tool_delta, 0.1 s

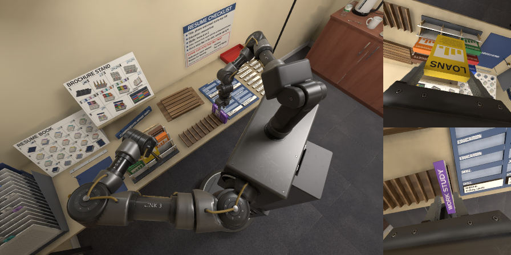R 184 1052 742, -1 100 0, 80 1 60, 30. L -260 840 352, -26 90 34, -79 0 -61, 95. Base. Camera 1184, -3 87 49, 100 3 0

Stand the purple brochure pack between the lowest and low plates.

R501499500500500500500 L496501545500500500490 B500500500
